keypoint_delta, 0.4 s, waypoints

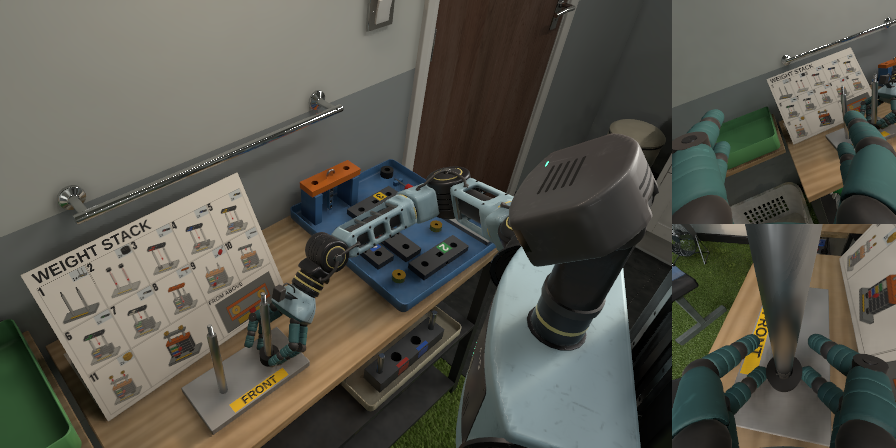R -108 823 564, -50 61 -62, -78 -1 63, 46, tips 19 -31 131, 19 31 131, -19 24 130, -19 -25 130. L -195 595 208, -51 7 86, 83 32 47, 112, tips 19 66 131, 19 -66 131, -19 -66 131, -19 66 131. Base. Camera 871, 2 66 75, 100 -3 0

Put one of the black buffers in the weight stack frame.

R526470532496498502503498496t500500500i500500500m500503501r500497500 L500500500501500500500499501 B500499501
